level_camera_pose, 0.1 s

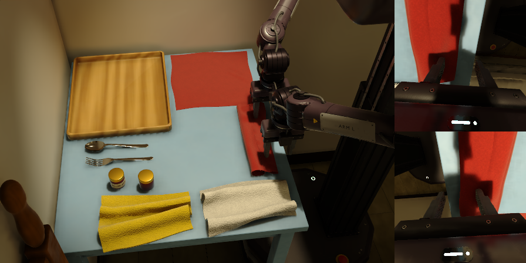R 218 1004 957, 1 100 0, -99 2 -11, 58. L 235 1005 802, 2 100 0, 99 -2 12, 58. Base. Camera 1039, 0 75 66, 100 0 0
R554751489501600500401502489058 L559751451502600500599498512058 B500500500

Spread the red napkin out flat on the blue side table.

R555753489504600501401504488058 L559753451504600500599496512058
